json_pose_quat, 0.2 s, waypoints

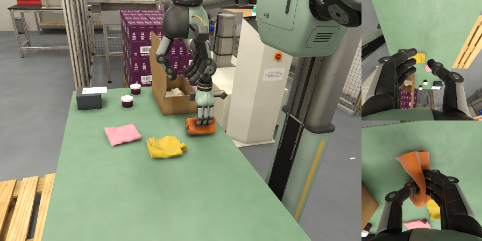R 333 -81 58, 0 1 -100, 0 100 1, 6, tips 0 -13 145, 23 9 146, 0 11 147, -23 9 146. L 529 282 399, -2 -13 -99, 100 -1 -1, 23, tips 0 21 145, 23 -19 147, 0 -19 146, -23 -19 146. Base. Camera 681 826 587, -24 -84 -48, -97 25 4
{"right": {"position": [0.333, -0.081, 0.058], "rotation": [0.001, 0.002, 1.000, 0.004], "gripper": 0.006, "thumb": [0.000, -0.013, 0.145], "index": [0.023, 0.009, 0.146], "middle": [0.000, 0.011, 0.147], "ring": [-0.023, 0.009, 0.146]}, "left": {"position": [0.529, 0.282, 0.399], "rotation": [0.042, 0.709, 0.701, -0.053], "gripper": 0.023, "thumb": [0.000, 0.021, 0.145], "index": [0.023, -0.019, 0.147], "middle": [0.000, -0.019, 0.146], "ring": [-0.023, -0.019, 0.146]}, "base": [0.000, 0.000, 0.000]}

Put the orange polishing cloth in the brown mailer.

{"right": {"position": [0.336, -0.087, 0.101], "gripper": 0.003, "thumb": [0.000, -0.011, 0.144], "middle": [0.000, 0.009, 0.146]}, "left": {"rotation": [0.041, 0.710, 0.702, -0.052], "gripper": 0.024, "index": [0.023, -0.019, 0.146]}}
